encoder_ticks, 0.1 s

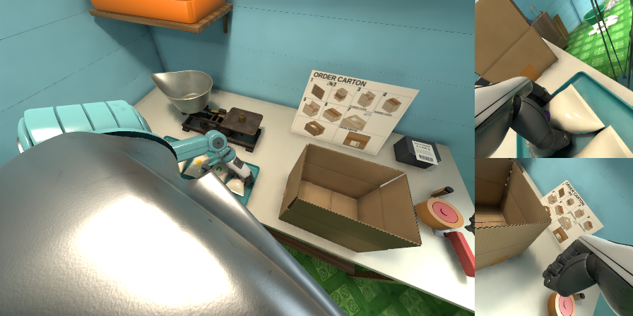R joints 57 45 -42 82 79 -72 -29, 556 -264 239, 0 0 -100, 63 78 0, 0, tips 13 39 123, 22 48 125, 4 50 125. L joints -15 39 -4 110 67 -64 -56, 290 267 24, -5 -2 -100, -45 90 0, 40, tips 16 -15 124, 21 -70 125, 4 -69 125. Torso joints 396. Base. Head 49 56. Camera 88 53 640, 37 42 -83, 75 -66 0
2702,2554,1566,2978,2945,1232,1721,0,13,39,123,22,48,125,4,50,125,1880,2496,2003,3301,2814,1321,1414,40,16,-15,124,21,-70,125,4,-69,125,396,0,0,2048,2602,2686

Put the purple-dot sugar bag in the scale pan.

2701,2554,1566,2978,2945,1233,1720,0,14,41,122,22,50,125,4,49,125,1865,2518,2049,3380,2823,1276,1476,23,16,-31,122,21,-61,123,4,-62,123,397,0,0,2048,2602,2686
